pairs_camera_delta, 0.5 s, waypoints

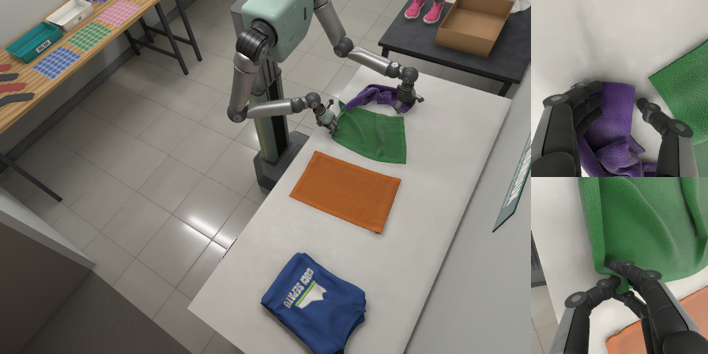R 350 -249 1784, 55 48 69, 70 18 -69, 0, tips 0 -7 142, 23 -5 144, 0 11 149, -23 -7 141. L 728 -369 1827, 21 47 86, -76 63 -16, 50, tips 0 35 145, 23 -33 147, 0 -33 147, -23 -33 147. Base. Camera 2266, -14 -52 -84

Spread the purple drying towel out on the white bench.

R: position x=+0 y=+0 z=+0 thumb thumb_x=+0 thumb_y=+16 thumb_z=-10 index index_x=+0 index_y=-7 index_z=-4 middle middle_x=+0 middle_y=-21 middle_z=-10 ring ring_x=+0 ring_y=+0 ring_z=+0 | L: position x=+3 y=-1 z=+3 rotation rx=+0.0 ry=+0.0 rz=+0.0 grip=-11 thumb thumb_x=+0 thumb_y=-6 thumb_z=+0 index index_x=+0 index_y=+7 index_z=+0 middle middle_x=+0 middle_y=+6 middle_z=+0 ring ring_x=+0 ring_y=+5 ring_z=+0 | base forward=+0 left=+0 turn_left=+0.0
